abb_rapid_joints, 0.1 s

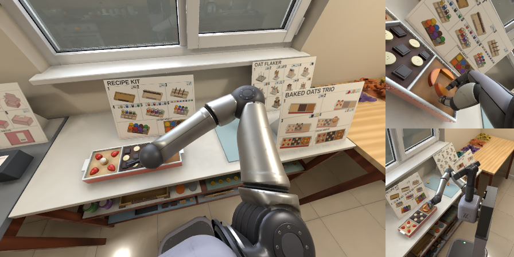R joints 111 31 65 129 -116 -88 125, 422 -42 70, 0 0 -100, 90 -44 0, 7, tips 13 27 105, 13 54 105, 6 37 54, -9 35 49. Torso joints 659. Base. Head -26 49. Camera 121 -35 568, 59 -28 -76, -43 -90 0
MoveAbsJ [111.5,31.3,64.6,128.7,-115.9,-88.2,125.1], vmax, fine, tool0;
g_MoveTo 6.7;
Set_thumb [12.6,26.7,104.7];
Set_index [12.7,54.5,105.3];
Set_middle [5.6,37.4,54.3];
Set_ring [-8.7,35.2,48.8];
Set_torso [658.6];
Set_base [0.0,0.0,0.0];
Set_head [-25.5,49.1];

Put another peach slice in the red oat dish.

MoveAbsJ [111.2,31.4,64.3,128.8,-116.4,-87.9,125.1], vmax, fine, tool0;
g_MoveTo 0.0;
Set_thumb [13.5,34.9,102.1];
Set_index [13.8,46.6,103.4];
Set_middle [5.6,37.5,54.3];
Set_ring [-8.7,35.3,48.7];
